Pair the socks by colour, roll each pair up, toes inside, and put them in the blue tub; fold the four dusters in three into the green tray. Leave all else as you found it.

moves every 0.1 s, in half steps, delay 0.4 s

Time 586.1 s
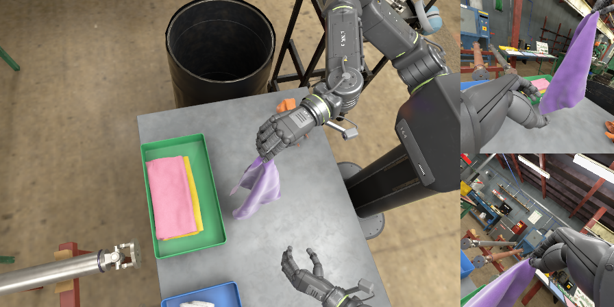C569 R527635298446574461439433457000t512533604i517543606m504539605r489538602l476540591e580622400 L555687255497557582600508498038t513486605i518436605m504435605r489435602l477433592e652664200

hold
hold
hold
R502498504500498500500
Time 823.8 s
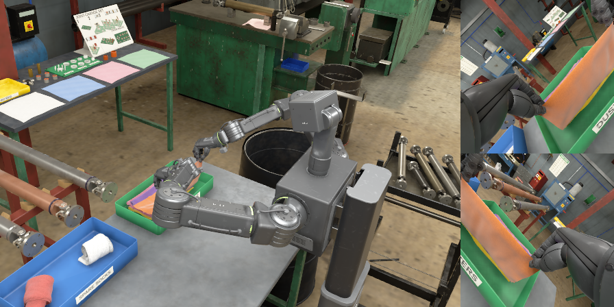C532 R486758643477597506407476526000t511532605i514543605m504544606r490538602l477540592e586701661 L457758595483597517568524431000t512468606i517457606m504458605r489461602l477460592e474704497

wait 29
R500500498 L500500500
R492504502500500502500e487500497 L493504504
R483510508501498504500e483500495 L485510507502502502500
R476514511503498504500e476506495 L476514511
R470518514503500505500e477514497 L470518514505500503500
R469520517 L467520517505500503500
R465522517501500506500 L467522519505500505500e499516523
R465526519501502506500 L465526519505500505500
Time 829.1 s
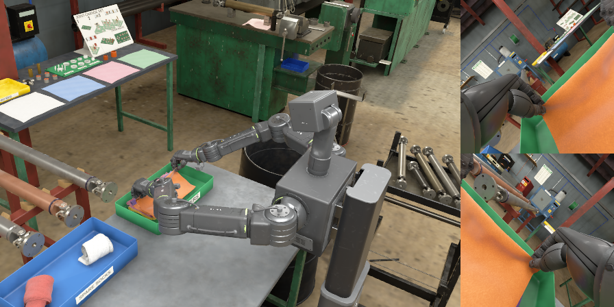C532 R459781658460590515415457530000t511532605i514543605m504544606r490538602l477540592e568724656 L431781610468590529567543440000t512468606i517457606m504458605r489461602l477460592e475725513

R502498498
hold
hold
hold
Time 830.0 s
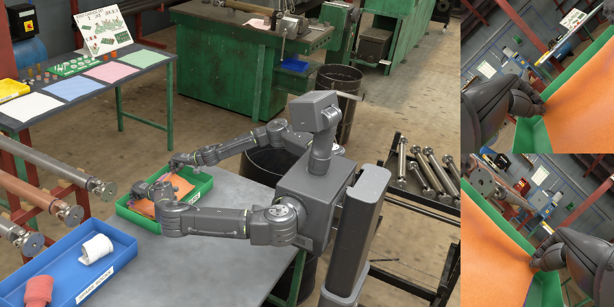C532 R457785659457589516417455531000t511532605i514542605m504544606r490538602l477540592e566729654 L429785611466589530567545442000t512468606i517457606m504458605r489461602l477460592e476730515

Rt501489500i501514500m500509500 L500500500t500512500i500488499l501492499
R500496500503500505500t500494500i501506499m500504499r500505500l501505499 L500498500505500505500t500506500i500495499r501494499l501495499
R498494500501500506500m500501500l501503500 L498494500i500499500
R496490503501500506500l501502500 L496492501505500505500
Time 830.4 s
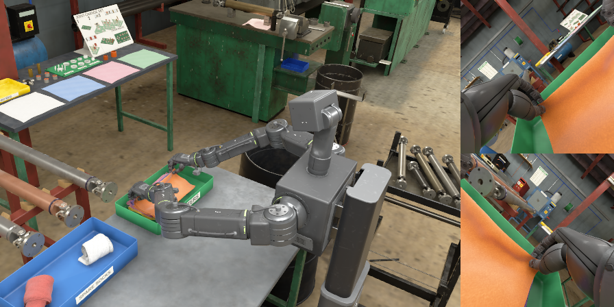C532 R457785659456588517417453531007t512530604i517548606m503551605r489550603l475551593e566730654 L429785611464588531567547442007t513470604i518451606m504449605r488451603l476449592e476730515

R496486503501500506500 L496486501
R495482503 L494482501503500504500
R494478501 L495476503
R494472501500500500500 L495472503500500500500
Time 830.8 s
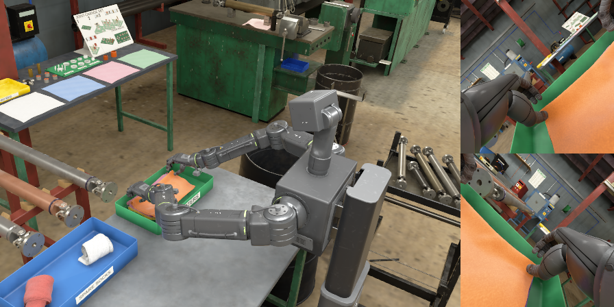C532 R457785659454587518419450530023t513522604i518557605m503557605r489557603l477558592e566731654 L428785611462587533566550443023t513478604i517443605m503443605r489443602l477442591e477732514

R496468501499500496500 L496468503498500498500
R498464500499500494500 L498464500495500495500
R502458500496500491500 L502458498494500493500
R514456497495498487500 L510458488492502489500e493448495
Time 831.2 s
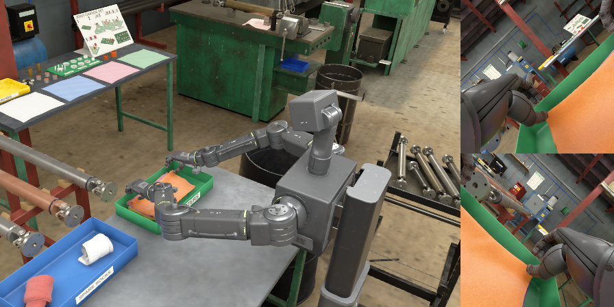C532 R455781660452586518420449530023t512522604i518557605m503557605r489557603l477559592e566730654 L427781612461586534565552444023t513478604i517443605m503443605r489443602l477441591e477731514

R527456494494496483500e504430509 L518456476489502488500
R540452494494494479500 L524452467485504485500
R546446495493494477500 L527446462482506481500
R550444494491494475500 L528444457481508479500
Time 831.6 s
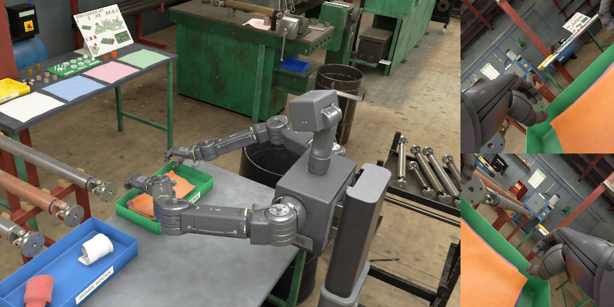C532 R455776660455588517418452531023t512522604i518557605m503557605r489557603l477559592e565726654 L427776612464588531566548443023t513478604i517443605m503443605r489443602l477441591e476727515

R552444493490494473500 L528444457481508479500
R548448494491494475500 L527448462482506481500
R542454494494494479500e518454500 L524456467484504483500
R527470494495496485500e513480502 L518470478489504488500
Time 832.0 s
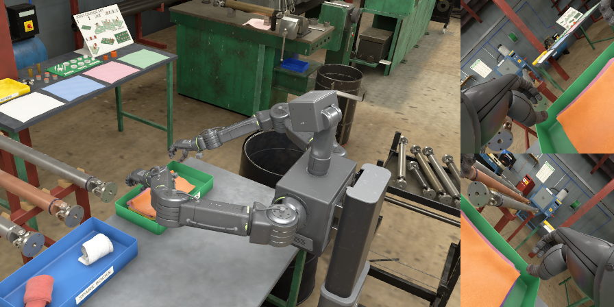C532 R462768659465593513412463530022t512522604i518557605m503557605r489557603l477559592e568713656 L431768607472593525569537437023t513478604i517443605m503443605r489443602l477441591e474716511

hold
hold
hold
hold
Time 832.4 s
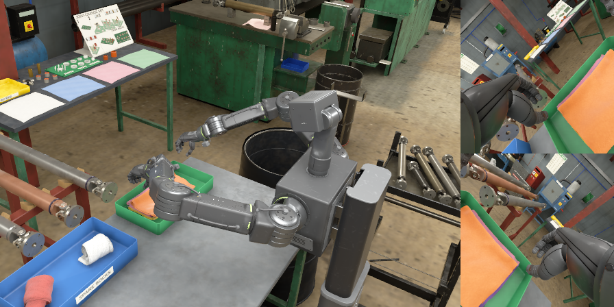C532 R469760658478597507407476528022t512522604i518557605m503557605r489557603l477559592e573701657 L435760600483597516570523432023t513478604i517443605m503443605r489443602l477441591e475705506

R516492491t500497500i500503500m500504500r500504500l500504500 L513492483t500503500i500497500m500497500r500497500l500497500
R533486483500502500500t500491500i500509500m500509500r500509500l500509500 L524486468500498500500t500509500i500491500m500492500r500491500l500492500
R548480476t500486500i500514500m500514500r500513500l500514500 L535482454t500514500i500486500m500487500r500486500l500487500e501482457
R556478472t500483500i500517500m500515500r501512500l500515498 L540478447500496500500t500517500i500484500m500484500r500484500l500486500
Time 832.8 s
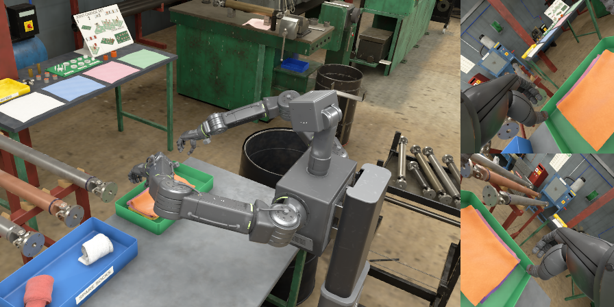C532 R470759658480598506406479528022t512522604i518557605m503557605r489557603l477559592e574700657 L436759600485598515569521431023t513478604i517443605m503443605r489443602l477441591e475703505

R561478469500502500500t500484500i500515500m500515500r500514500l500513497 L545478442t500516500i500485500m500484500r500485500l500487498
R565476468500504500500r500511499 L548476437r500490500
R570476465e555488511 L551476432498498500500l500495498
R574474464m500502500e557488509 L553474430l500497499
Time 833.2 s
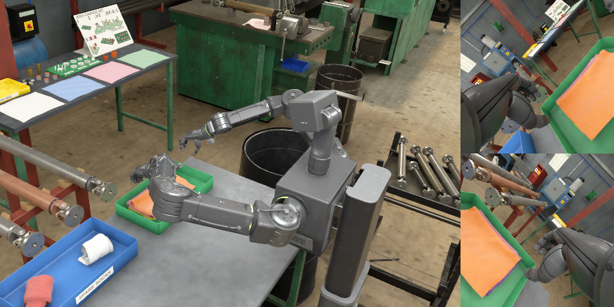C532 R476757656480598506407479529044t512511604i518568605m503568605r489568603l477571592e578699658 L440757595485598515570521432044t512489604i517432606m503433605r489432602l477431592e475702500

R576474462500502498500r500501500e559490508 L555472428500496498500i500499500
R578472462500504498500e558494506 L556472427500496498500
R578472462e558496504 L556472427
R576472464e558498502 L556474427498496498500
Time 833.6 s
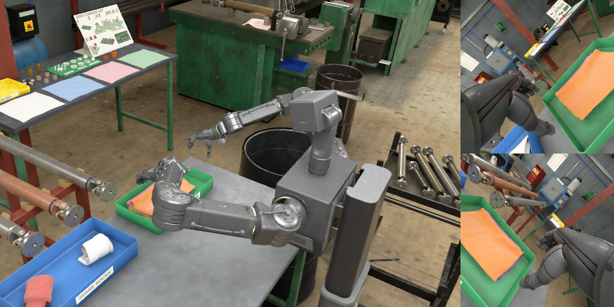C532 R487753650480598507407478530069t512498604i518580605m503580605r489580602l477581589e587698661 L448753584484598515571522433070t512502604i517420606m503419605r489420602l477420589e476699489

R574474464500502498500e558500502 L555474428
R570474465e553502501 L551474432
R567476468500504498500e549504500 L548476437498498498500
R561478469e543506499 L545478442
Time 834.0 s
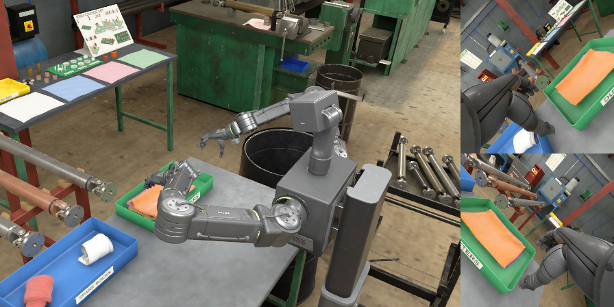C532 R500748644480598508408478532070t512498604i518580605m503580605r489581602l477581589e598696662 L457748572484598515572522435070t512502604i518419606m503419605r489419602l477419589e479698476

R556482474e540506498 L540482447500498500500
R548484476500502498500 L535484454500498500500
R532488485 L524490468
R516494491
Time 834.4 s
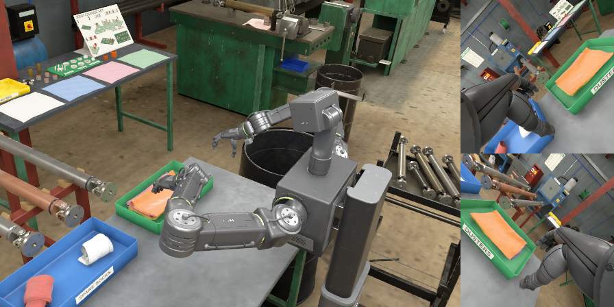C532 R512744638480598508408478533070t512498604i518580605m503580605r489581602l477581589e608697663 L466744560484598514574521436070t512502604i518419606m503419605r489419602l477419589e484698465

hold
hold
hold
hold
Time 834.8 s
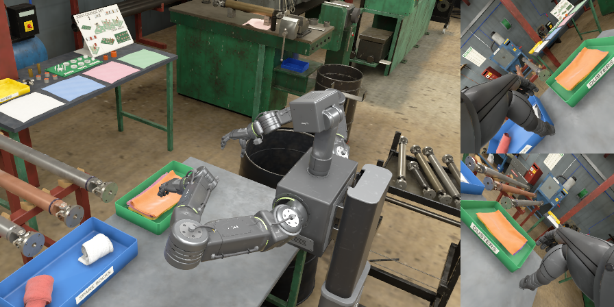C532 R519741635480598508409479535070t512498604i518580605m503580605r489581602l477581589e614698662 L471741553484598514574522436070t512502604i518419606m503419605r489419602l477419589e488699457

hold
hold
hold
hold
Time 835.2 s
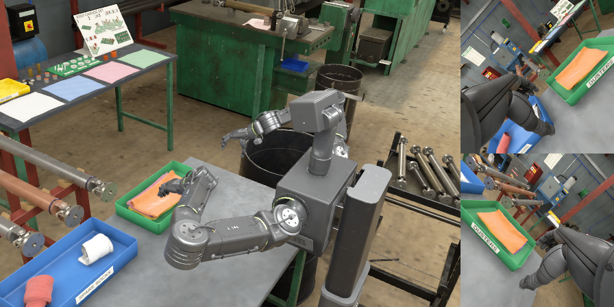C532 R519741635481598508409479535070t512498604i518580605m503580605r489581602l477581589e615698662 L471742553484598514574521436070t512502604i518419606m503419605r489419602l477419589e488699456

hold
hold
hold
hold
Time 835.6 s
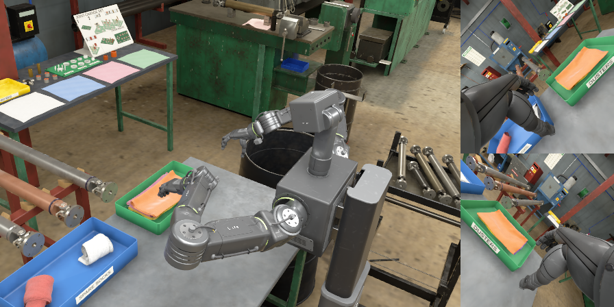C532 R519741635481598508408479535070t512498604i518580605m503580605r489581602l477581589e615698662 L471741553484598514574521436070t512502604i518419606m503419605r489419602l477419589e488699456

hold
hold
hold
hold
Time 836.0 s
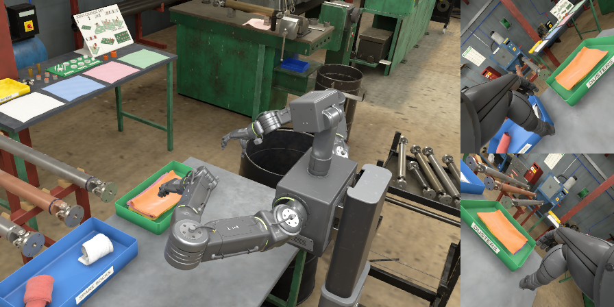C532 R519741635481598508408479535070t512498604i518580605m503580605r489581602l477581589e615698662 L471741553484598514574521436070t512502604i518419606m503419605r489419602l477419589e488699456

done
